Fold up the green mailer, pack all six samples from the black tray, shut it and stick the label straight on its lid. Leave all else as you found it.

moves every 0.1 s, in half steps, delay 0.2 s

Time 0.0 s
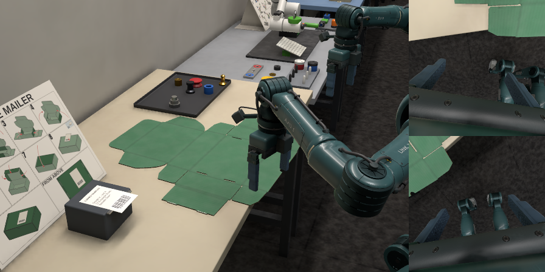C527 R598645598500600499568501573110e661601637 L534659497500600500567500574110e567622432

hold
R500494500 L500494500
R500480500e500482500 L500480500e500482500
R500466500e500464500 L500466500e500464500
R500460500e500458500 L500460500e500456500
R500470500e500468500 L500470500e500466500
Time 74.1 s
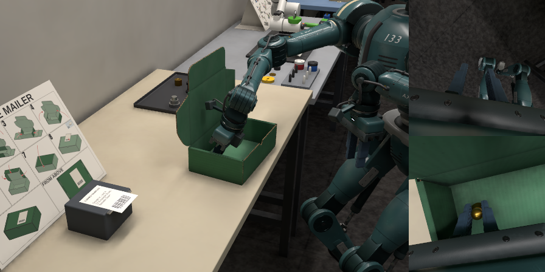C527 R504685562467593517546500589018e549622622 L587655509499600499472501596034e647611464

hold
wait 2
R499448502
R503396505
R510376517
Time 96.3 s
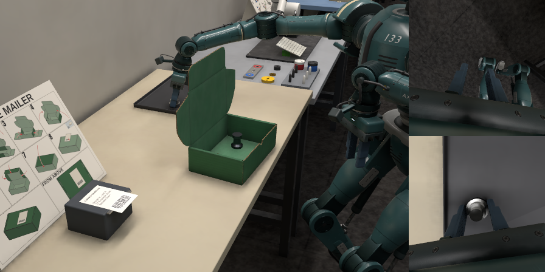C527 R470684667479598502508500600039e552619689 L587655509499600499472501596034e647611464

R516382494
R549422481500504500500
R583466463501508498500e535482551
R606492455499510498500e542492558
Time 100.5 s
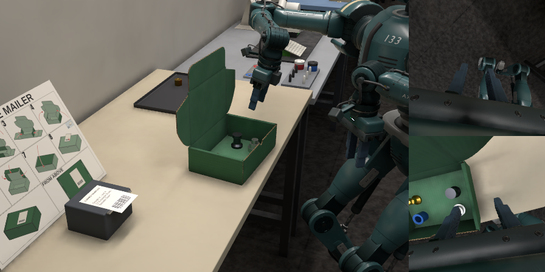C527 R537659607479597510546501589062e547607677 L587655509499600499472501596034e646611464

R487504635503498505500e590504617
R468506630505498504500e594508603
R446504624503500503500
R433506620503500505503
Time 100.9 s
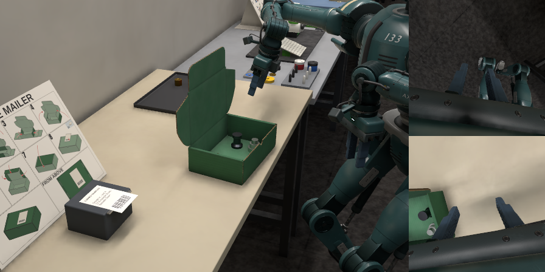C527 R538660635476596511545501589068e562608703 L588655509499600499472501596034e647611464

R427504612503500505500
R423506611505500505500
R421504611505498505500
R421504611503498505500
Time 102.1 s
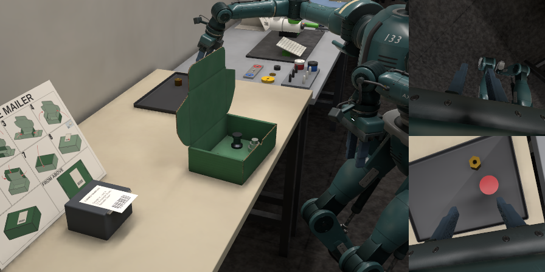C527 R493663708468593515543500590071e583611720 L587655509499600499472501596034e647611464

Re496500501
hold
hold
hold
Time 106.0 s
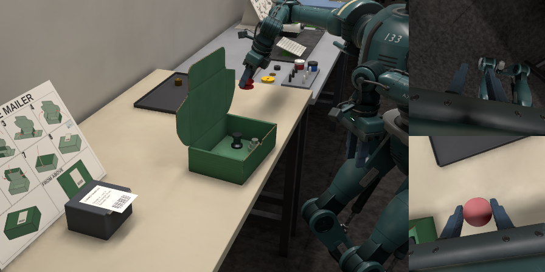C527 R534660645466592517545500589049e568614709 L587655509499600499472501596034e646611464

R483496375
R462496375500502500500
R451498380e446434383 Le498500499
R445498379e458432382
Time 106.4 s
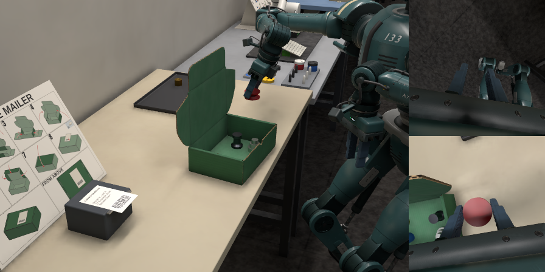C527 R531659619467593517545499589049e550616684 L587655509499600499472501596034e646611464

R440496381e472464386
R444502380498500499500
R443504384
R453534402
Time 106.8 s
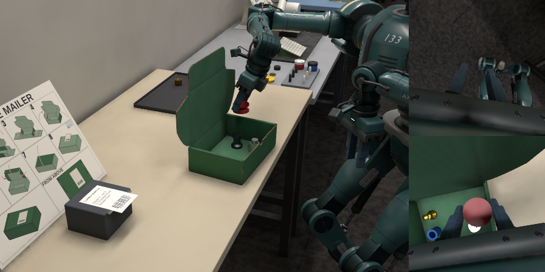C527 R521659597467593518546499589049e544608665 L587655509499600499472501596034e646612464

R461572425498500501500
R476604458e505548454
R489616487
R498594501
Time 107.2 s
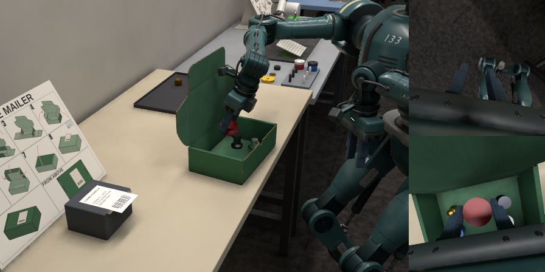C527 R512669577467593518547499588049e543612643 L587655509499600499472501596034e646612464

R499560504
R498524501
R500508500500500500510
hold
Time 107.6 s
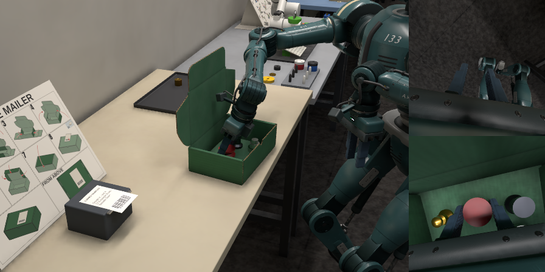C527 R512686577467593517546500589049e544621640 L587655509499600499472501596034e646611464

hold
R499500502
hold
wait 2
R500446500
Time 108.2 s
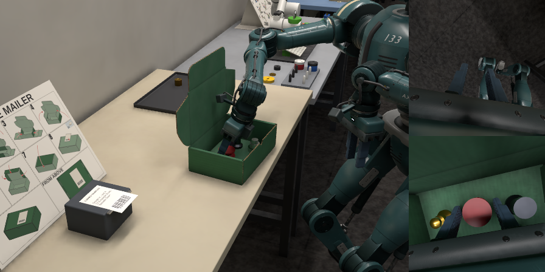C527 R512686577467593517546500589059e544621640 L587655509499600499472501596034e646611464

R501394502e493444509
R508372515e493432525
R519386536e495440540
R534428572500498500500e497462578
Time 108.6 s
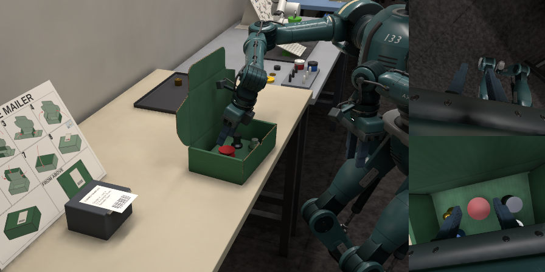C527 R512669578466593517546500589059e543612643 L587655509499600499472501596034e646611464

R546470602500498500497
R554492619
R558500620502500499500
R558504620
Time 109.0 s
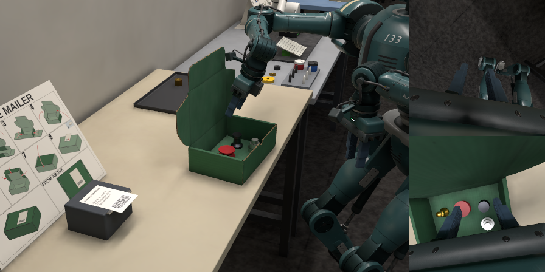C527 R520659594466592516545501589056e543607657 L587655509499600499472501596034e646611464

R555504621501498498500e543498620
R551504622501498498500
R542504626
R515504625
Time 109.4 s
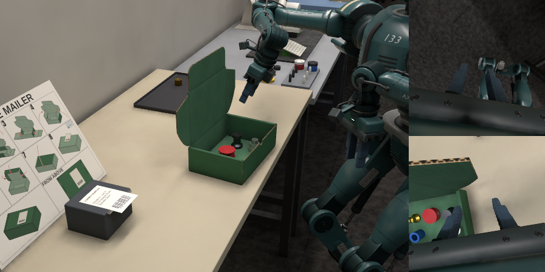C527 R531659619465593516544501590056e549608682 L587655509499600499472501596034e646611464

R484504624502498499500
R452506619
R428506609
R415504603500500500500
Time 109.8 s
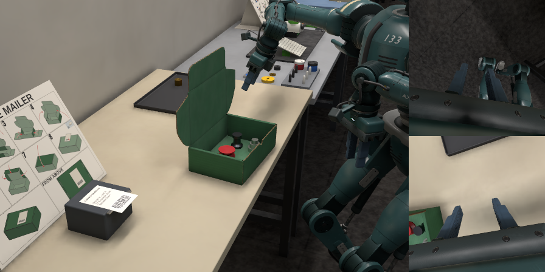C527 R532659645466593516543500590056e566609707 L587655509499600499472501596034e646612464

R412504600499498502500e544498527
R412504598e528498518
R412504600501498502500e516500509
R412506598e504502501
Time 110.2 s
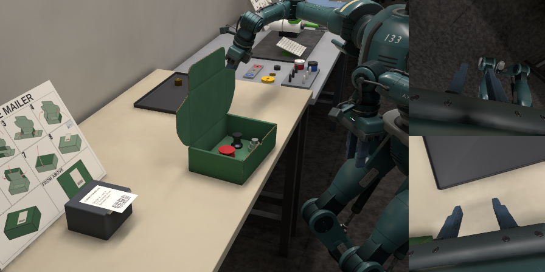C527 R513661669466593515542500591056e580610718 L587655509499600499472501596034e646611464

R410504597e493500494
R410504597e482500489
R410504597501498502500e474500482
R410506597e463500475
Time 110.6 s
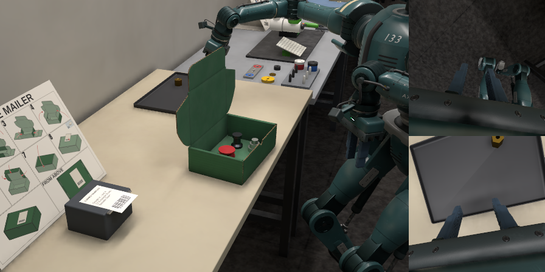C527 R497662687467593515541500591056e580610718 L587655509499600499472501596034e646611464

R411504594501498502500e453500466
R420504584
R429504574
R441504560
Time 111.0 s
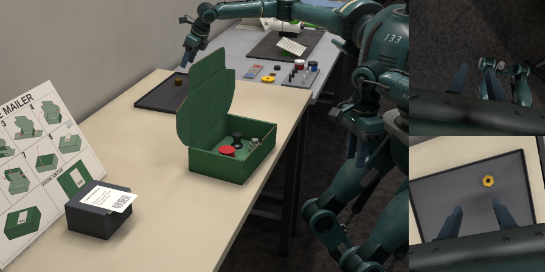C527 R479663708466593515540500592056e573610713 L587655509499600499472501596034e646611464

R466502534
R487500509
hold
hold
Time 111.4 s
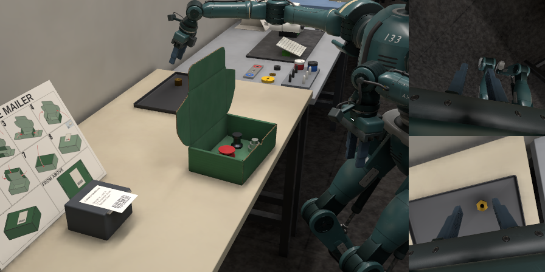C527 R469664718466593514540500592056e563611704 L587655509499600499472501596034e646611464

hold
R502540501e501506502
R505580504500500500497
R507594506
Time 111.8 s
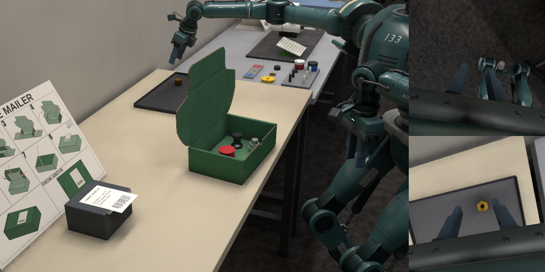C527 R469664718465593515540500592056e563611704 L587655509499600499472501596034e646611464

R507582504500500500495
R504560501
R500540500
R500520500
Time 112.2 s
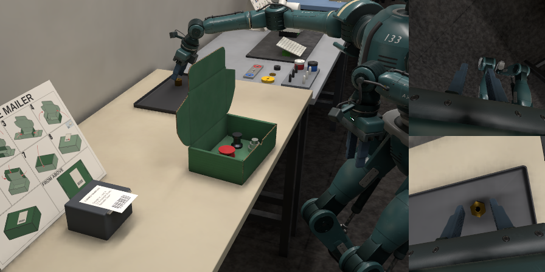C527 R471682719466593515540500592048e563617704 L587655509499600499472501596034e646611464

hold
hold
R500498500500500500462
hold
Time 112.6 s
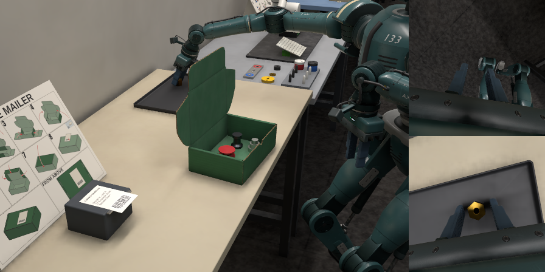C527 R471686719466593515540500592048e563619703 L587655509499600499472501596034e646611464

R500500500
hold
hold
hold
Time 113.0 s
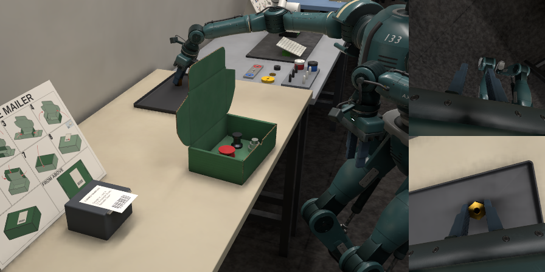C527 R471686719466593515540500592028e563619703 L587655509499600499472501596034e646611464

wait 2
R505448495
R513402485
R534400460
R556436435
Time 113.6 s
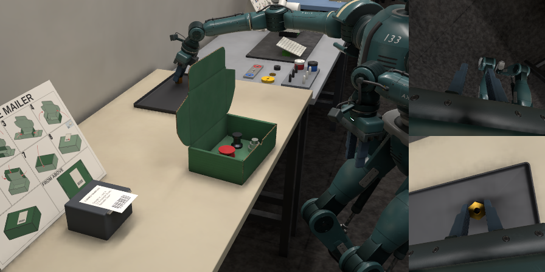C527 R472676718466593515540500592027e565615706 L587655509499600499472501596034e646611464

R571462418e554482546
R580478408498500499500e547488538
R586486400498502499500e542494528
R587490398499502498500e532498519
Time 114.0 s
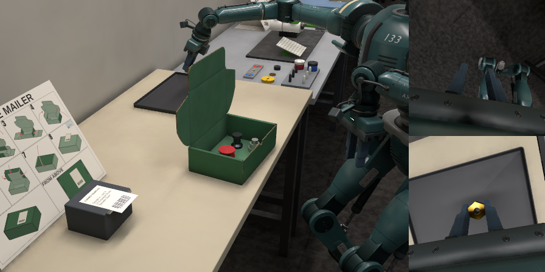C527 R483667705465592516540500592027e574612714 L587655509499600499472501596034e646611464

R587488398e521498512
R586488400499502498500e510498507
R587488396e502496501
R587490398e491496493
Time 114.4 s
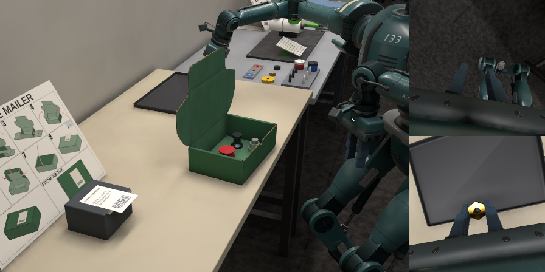C527 R501664684466593516541500591027e581611718 L587655509499600499472501596034e646611464

R587490398e480496488
R586490400499502498500e467494478
R586490395
R583490397
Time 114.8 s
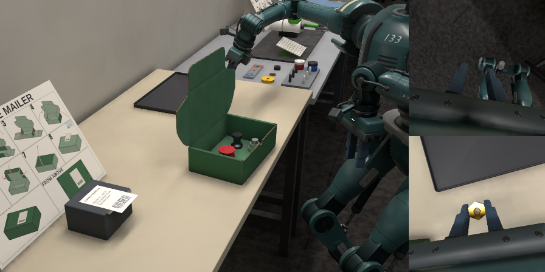C527 R519662663465592516542500591027e580610718 L587655509499600499472501596034e646611464

R573492390499502498500
R554492382e408490408
R527494375501502498500e403486386
R506496369e412486371
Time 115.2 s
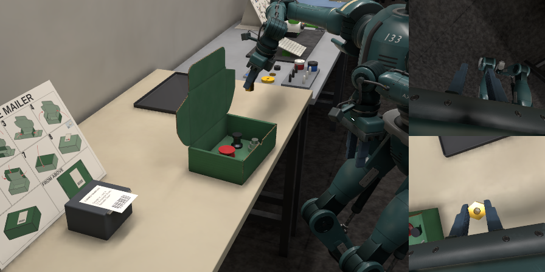C527 R536660637466593516544500590027e562608703 L587655509499600499472501596034e646611464

R489498370500502500500
R479498369498502499500
R472498372
R472500372
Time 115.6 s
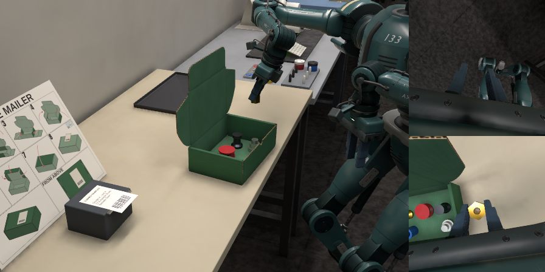C527 R535659613467593518545499589027e549607682 L587655509499600499472501596034e646611464

R472500372e485494375
R472500372499502502500
R474524387
R478562409
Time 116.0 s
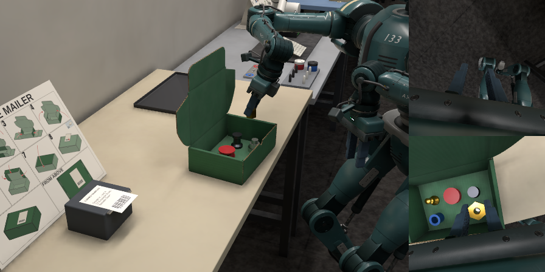C527 R529659586467593518546499589027e543607655 L587655509499600499472501596034e646611464

R482596445
R492614477e507558475
R497602497498500499500e504546493
R498568501e503532503
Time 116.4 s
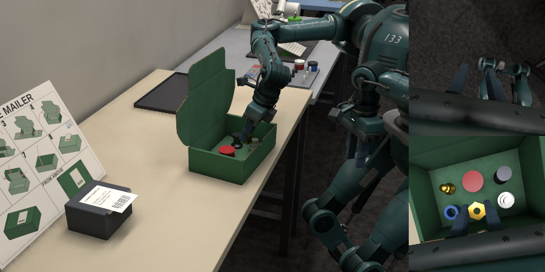C527 R526674570467592518547499589027e544613635 L587655509499600499472501596034e646611464

R498534501
R499512502500500500510
hold
hold
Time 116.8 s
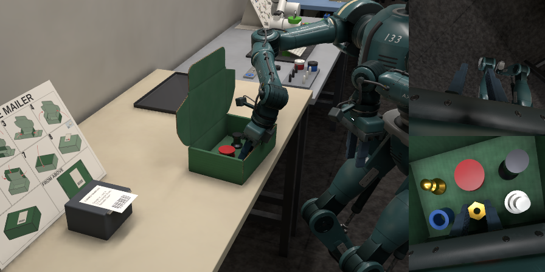C527 R526686570467593518547500588027e545620634 L587655509499600499472501596034e646611464

hold
hold
hold
R500448500
R500394500
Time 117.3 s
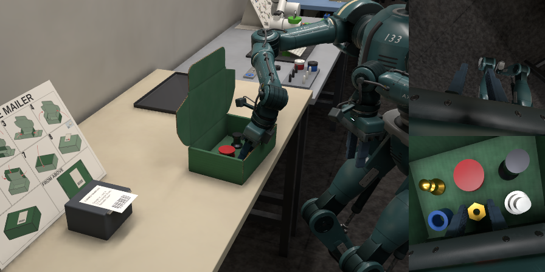C527 R526686570467593518547500588037e545620634 L587655509499600499472501596034e646611464

R502368501e493430510
R501382502500498500500e498432506
R499424502e500458500
R500472500
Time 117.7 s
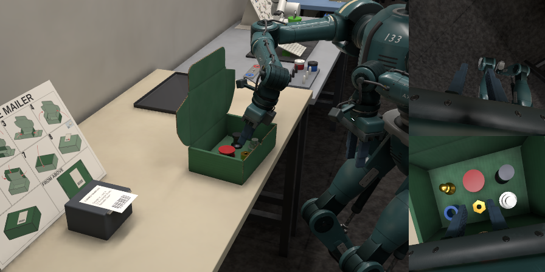C527 R526669570467593517547500588037e544612635 L587655509499600499472501596034e646611464

hold
hold
hold
B500502498
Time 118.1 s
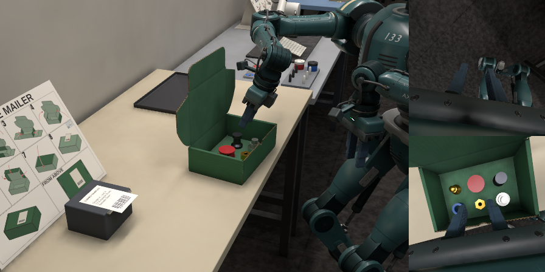C527 R526659570467593517546500589037e544606636 L587655509499600499472501596034e646611464

B500505494
B500509489
B501512484
B501516480
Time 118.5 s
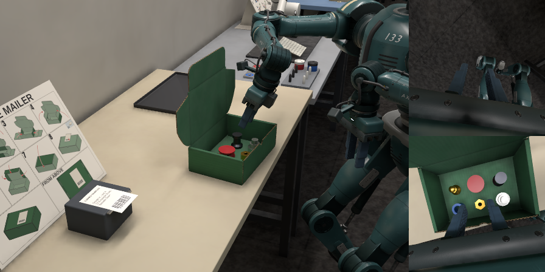C527 R526659570467593518547500588037e545606636 L587655509499600499473501596034e646611463

B501520476
B501523472
B502526468
B502528465
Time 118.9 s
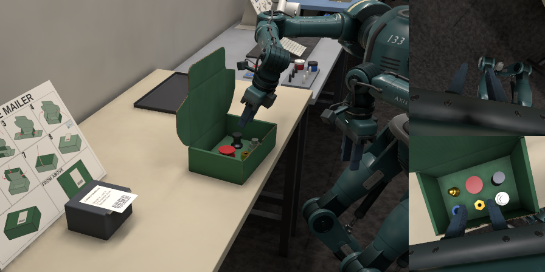C527 R526659571468593520552500585037e548606635 L583655506499600499479501598034e640611457

B502531462
B502533459
B503535457
B503537455
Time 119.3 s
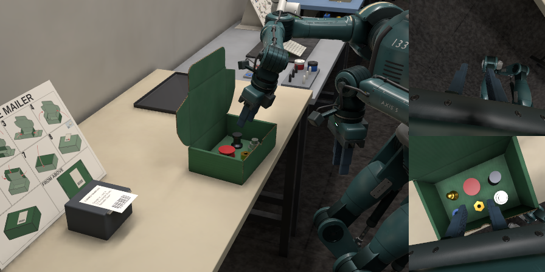C527 R526659572471593523562500578037e557606633 L575655501499600499491501600034e624611445

B503539453
B503539452
B503539452
B503540451
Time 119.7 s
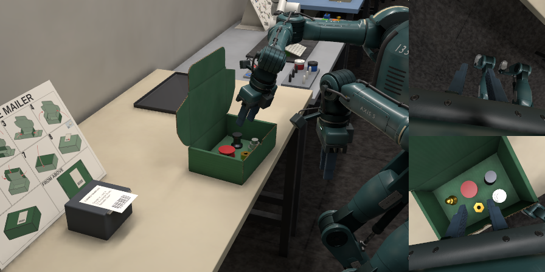C527 R526659573474593527571500570037e563606630 L566655496499600499503501600034e610611436

B503540450
B503539451
B503538453
B503537454
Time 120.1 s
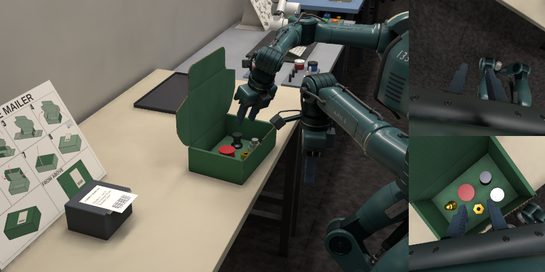C527 R526659574478593531582500558037e573606624 L553655492498600499519501598034e585611425

B503536456
B502534458
B502532461
B502529464
